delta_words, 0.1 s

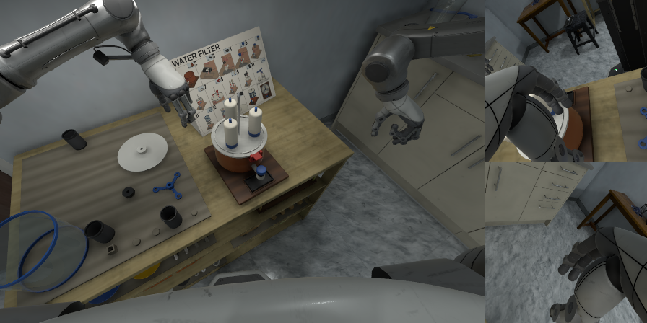R 419 459 406, 0 100 0, 91 0 -42, 42, tips 14 22 134, 26 79 135, 7 80 135, -11 44 71. L -187 410 439, -2 100 0, -82 -2 58, 61, tips 12 -12 134, 26 -90 136, 7 -89 136, -11 -43 71. Base. Head -6 56. Camera 664, 0 83 56, 100 0 0

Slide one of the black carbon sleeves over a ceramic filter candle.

R right 0 tipaway 0 open 1t500500500m500500500r500500500 L left 29 down 35 near 40 tipnear 1 cw 5 open 1t500500500i500501500m500500500r500500500 B500500500 E500500
